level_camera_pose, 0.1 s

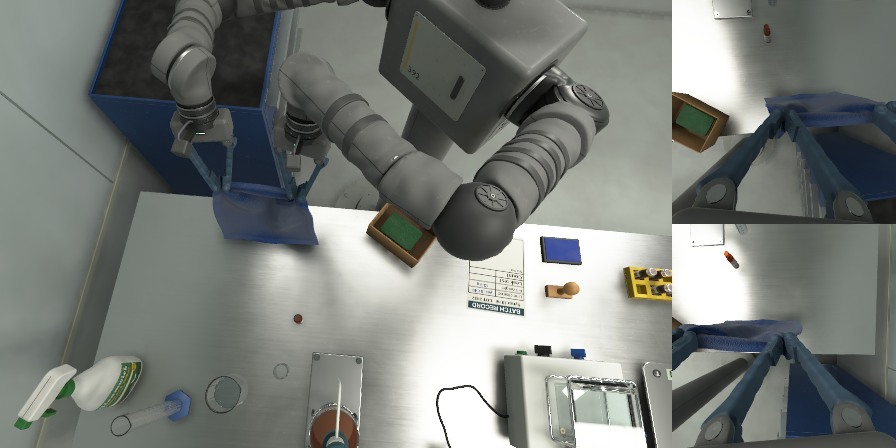R -219 719 334, 3 92 -40, -100 0 -8, 4. L -58 720 316, -12 92 -36, -95 1 32, 4. Camera 935, 3 95 32, 100 -3 0
R445680333503592460400500492004 L485680329488592464405501532004

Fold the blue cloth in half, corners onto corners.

R445674333503592461400500492003 L485674329488593464405501532001
